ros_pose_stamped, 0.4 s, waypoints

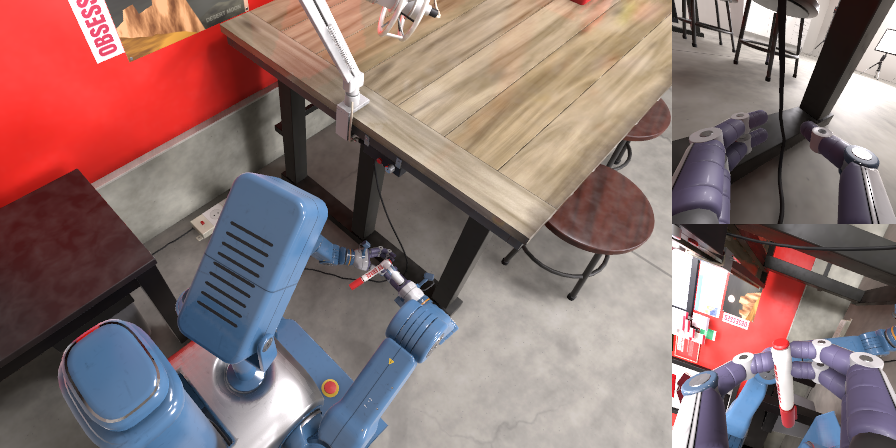R 542 27 415, 9 99 10, 38 6 -92, 11, tips 0 -16 129, 12 12 129, -12 12 129. L 728 99 111, 69 -70 -19, -67 -72 20, 36, tips 0 27 146, 12 -26 146, -12 -26 147. Camera -26 -311 1491, 43 40 -81, 71 -70 3
right_pose: {position: {x: 0.5417, y: 0.0270, z: 0.4155}, orientation: {x: -0.663, y: -0.097, z: -0.175, w: 0.721}}
right_gripper: {position: 0.0112}
right_thumb: {thumb_x: 0.0000, thumb_y: -0.0160, thumb_z: 0.1290}
right_index: {index_x: 0.0115, index_y: 0.0121, index_z: 0.1291}
right_middle: {middle_x: -0.0115, middle_y: 0.0125, middle_z: 0.1294}
left_pose: {position: {x: 0.7275, y: 0.0988, z: 0.1108}, orientation: {x: 0.740, y: -0.221, z: 0.558, w: 0.304}}
left_gripper: {position: 0.0355}
left_thumb: {thumb_x: 0.0000, thumb_y: 0.0269, thumb_z: 0.1456}
left_index: {index_x: 0.0115, index_y: -0.0257, index_z: 0.1461}
left_middle: {middle_x: -0.0115, middle_y: -0.0258, middle_z: 0.1468}

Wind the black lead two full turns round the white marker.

right_pose: {position: {x: 0.5418, y: 0.0270, z: 0.4157}, orientation: {x: -0.662, y: -0.097, z: -0.175, w: 0.722}}
right_gripper: {position: 0.0000}
right_thumb: {thumb_x: 0.0000, thumb_y: 0.0029, thumb_z: 0.1163}
right_index: {index_x: 0.0115, index_y: -0.0040, index_z: 0.1191}
right_middle: {middle_x: -0.0115, middle_y: -0.0035, middle_z: 0.1204}
left_pose: {position: {x: 0.7549, y: 0.0731, z: 0.1019}, orientation: {x: 0.740, y: -0.215, z: 0.560, w: 0.305}}
left_gripper: {position: 0.0358}
left_thumb: {thumb_x: 0.0000, thumb_y: 0.0272, thumb_z: 0.1457}
left_index: {index_x: 0.0115, index_y: -0.0260, index_z: 0.1462}
left_middle: {middle_x: -0.0115, middle_y: -0.0256, middle_z: 0.1464}
